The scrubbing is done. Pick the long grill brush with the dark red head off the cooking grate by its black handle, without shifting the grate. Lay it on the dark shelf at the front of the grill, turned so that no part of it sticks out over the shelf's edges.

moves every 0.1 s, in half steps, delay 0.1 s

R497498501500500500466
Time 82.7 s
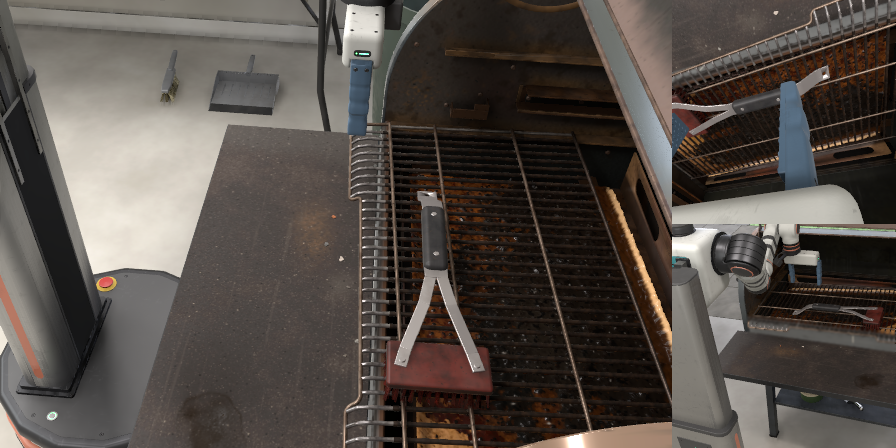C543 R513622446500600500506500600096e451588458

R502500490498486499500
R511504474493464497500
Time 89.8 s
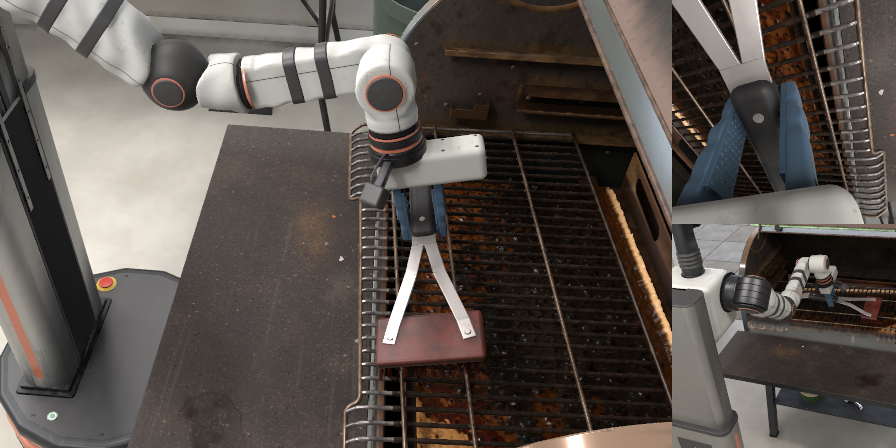C543 R532657414523596487403524506033e455616440

hold
hold
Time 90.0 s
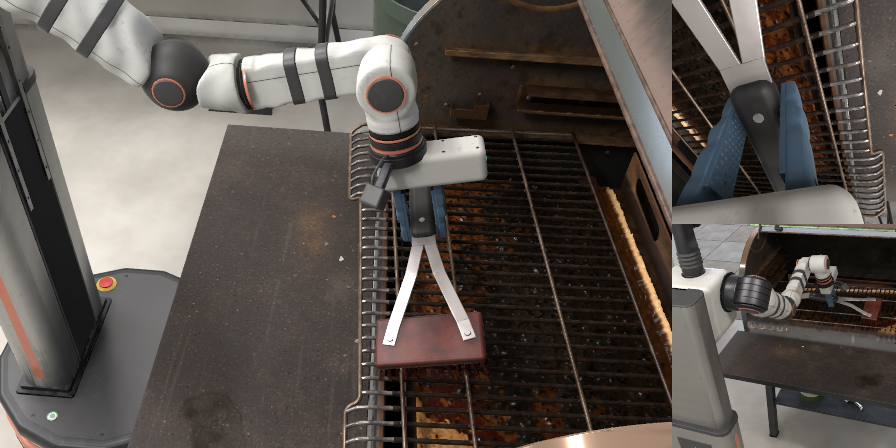C543 R532658414523597487403524506032e455615439

R497494501496500498500
R499492502
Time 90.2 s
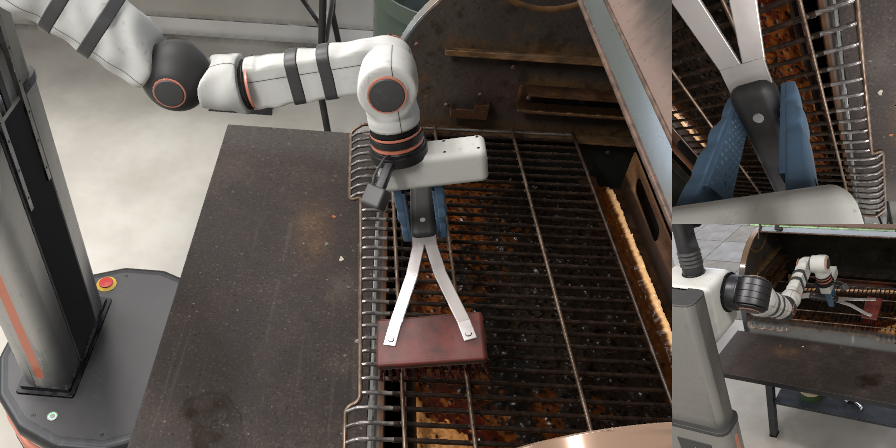C543 R532658414523596487403524506032e455615439

hold
hold
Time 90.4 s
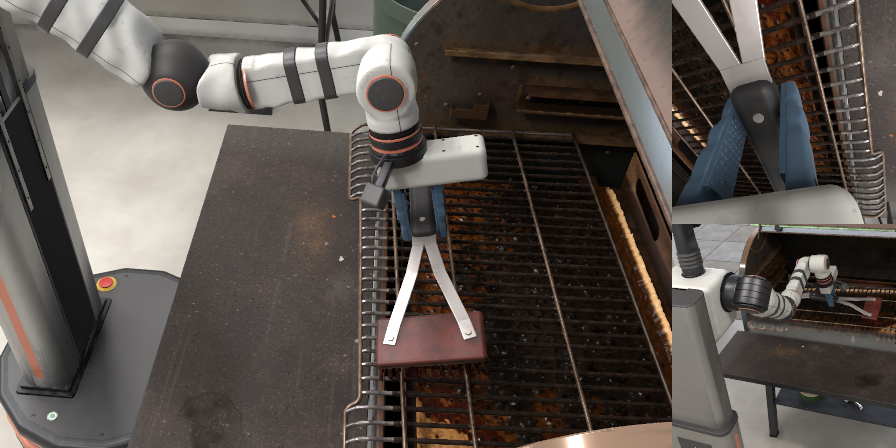C543 R532657414523596487403524506032e455615439

hold
R471494487497500501500
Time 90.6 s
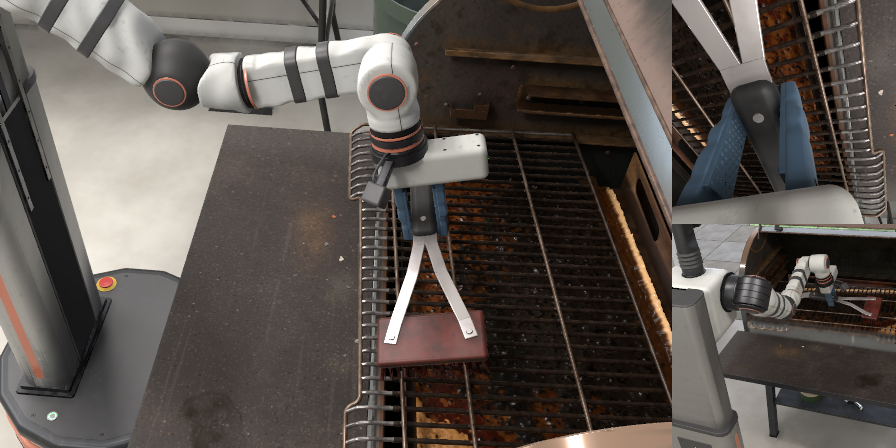C543 R532657414523596487403524506032e455615439

R440492472497500503500
R416494457497500507500
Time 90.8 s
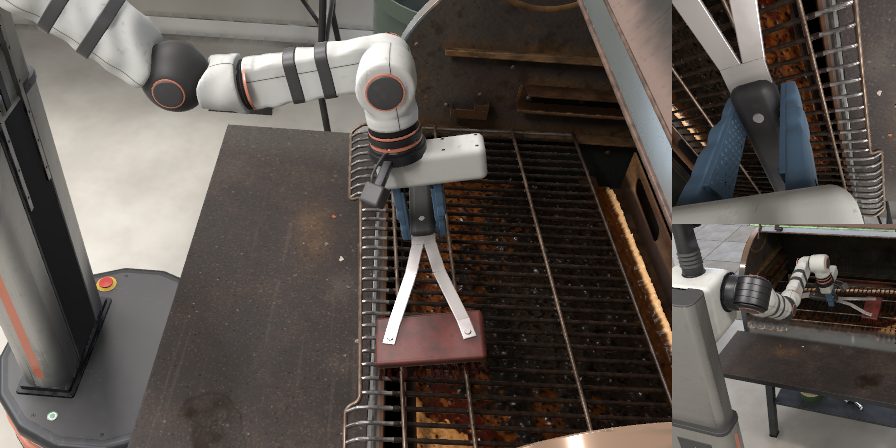C543 R530657413523596486403524505032e454617439

R400496448495502511500
R390500442496502514500
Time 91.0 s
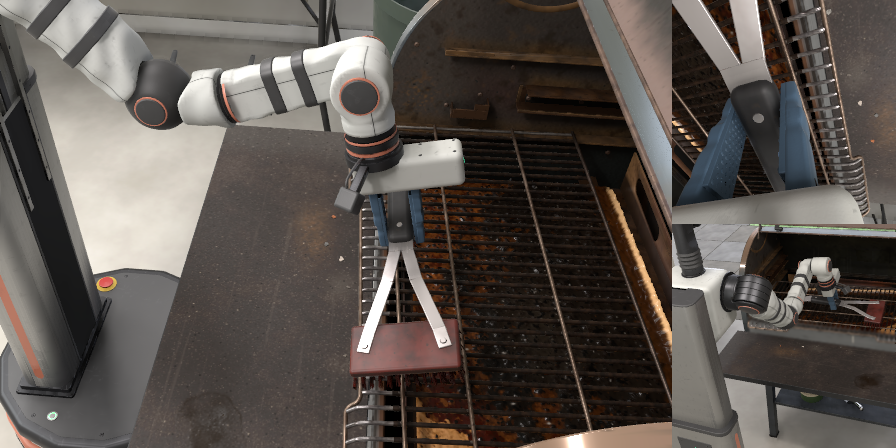C543 R522656408521597486403522505032e448622436

R386504440496500514500
R385514439495500515500
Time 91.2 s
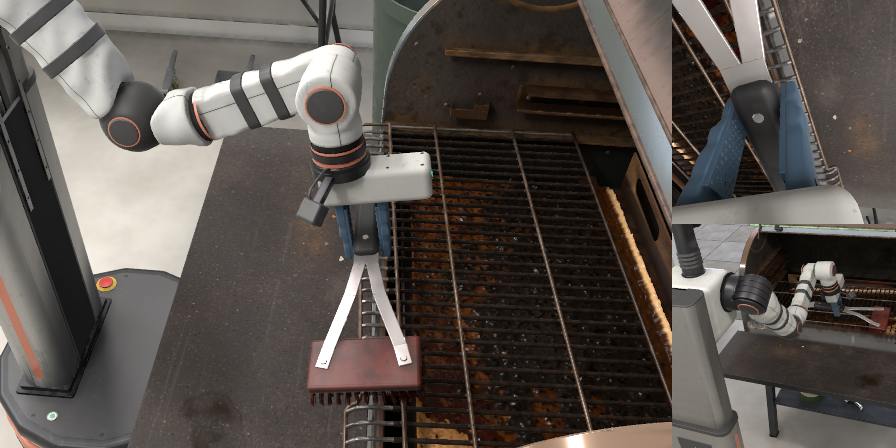C543 R510656402517598486402518506032e441627430

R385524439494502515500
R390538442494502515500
